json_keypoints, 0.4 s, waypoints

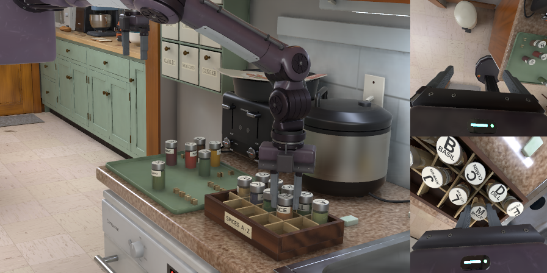R 428 -582 80, 0 0 -100, 68 -74 0, 33. L 509 241 292, 0 0 -100, 0 -100 0, 110. Base. Camera -370 -1468 527, 54 80 -25, 83 -55 1
{"right": {"points": [427.3, -582.1, 200.5, 409.8, -562.8, 80.4, 445.3, -601.6, 80.5]}, "left": {"points": [509.5, 240.7, 411.8, 509.4, 175.9, 291.7, 509.4, 305.9, 291.9]}, "base": [0.0, 0.0, 0.000]}

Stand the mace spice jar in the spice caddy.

{"right": {"points": [428.7, -583.7, 196.4, 407.4, -559.8, 76.5, 449.7, -606.0, 76.2]}, "left": {"points": [510.0, 240.8, 411.5, 509.9, 175.9, 291.5, 509.9, 305.9, 291.6]}, "base": [-0.4, -0.1, 0.000]}
